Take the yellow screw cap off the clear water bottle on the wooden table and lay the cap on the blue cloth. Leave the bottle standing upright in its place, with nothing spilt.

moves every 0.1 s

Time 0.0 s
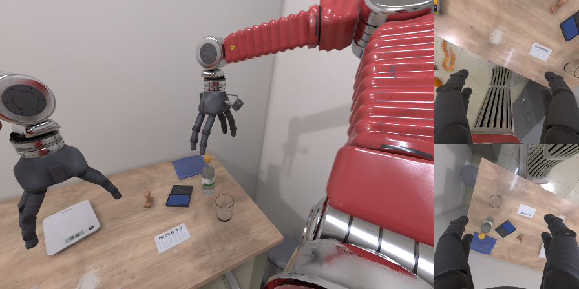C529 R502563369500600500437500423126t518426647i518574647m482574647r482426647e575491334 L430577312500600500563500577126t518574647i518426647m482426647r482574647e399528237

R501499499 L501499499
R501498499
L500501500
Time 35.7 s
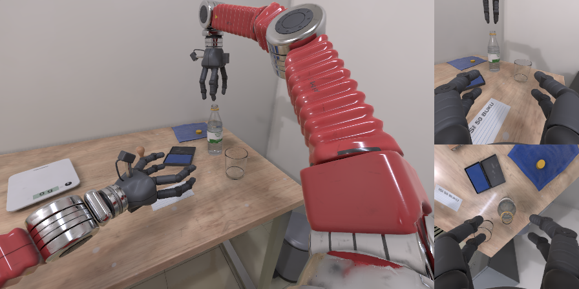C529 R500539414500600501537499593079t519453646i518547646m482548646r482452646e542500346 L476571342553513584585500447094t518555646i518445647m482445647r482556647e396568227

hold
hold
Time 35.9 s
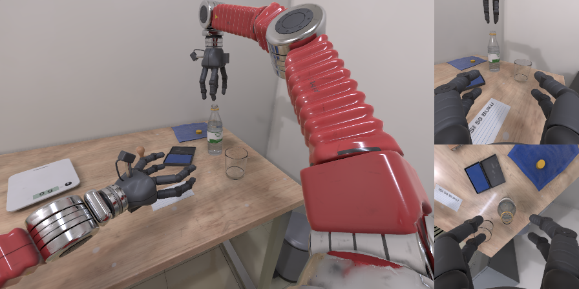C529 R500539414500600501537499593079t519453646i518547646m482548646r482452646e542500346 L476571342553513584585500447094t518555646i518445647m482445647r482556647e396568227

hold
hold
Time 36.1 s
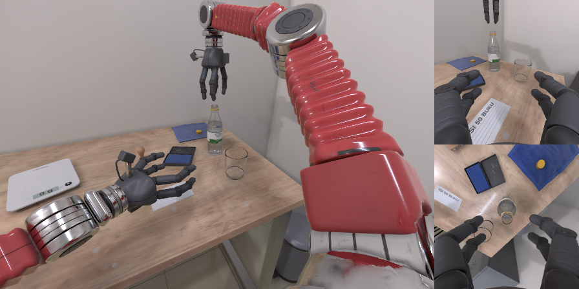C529 R500539414500600501537499593079t519453646i518547646m482548646r482452646e542500346 L476571342553513584585500447094t518555646i518445647m482445647r482556647e396568227

hold
hold
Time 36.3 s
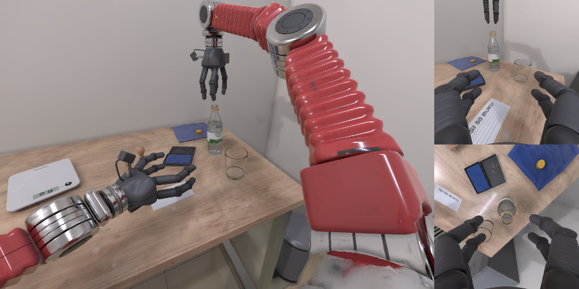C529 R500539414500600501537499593079t519453646i518547646m482548646r482452646e542500346 L476571342553513584585500447094t518555646i518445647m482445647r482556647e396568227

done
